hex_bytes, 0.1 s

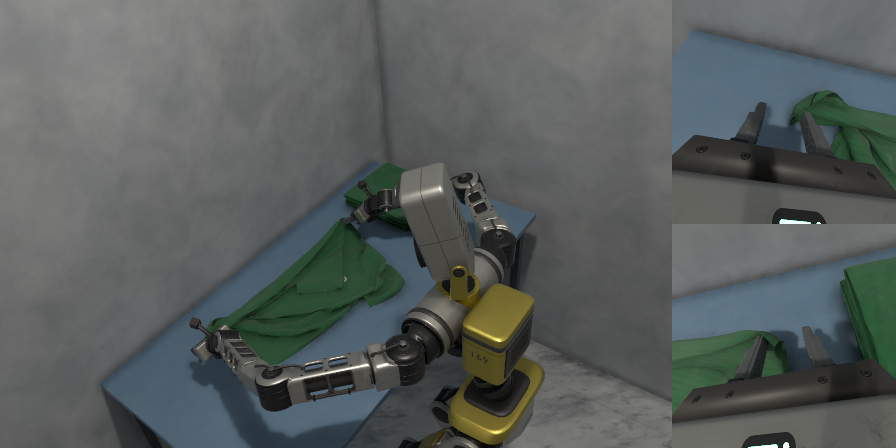R -113 1318 1720, -63 62 46, 60 0 80, 50. L -565 1316 1171, -59 61 53, 67 0 74, 49. Base. Camera 1404, -8 61 79, 99 13 0

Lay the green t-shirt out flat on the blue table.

8267C773980379F8118BD82282773E80A79F8088CE800800800
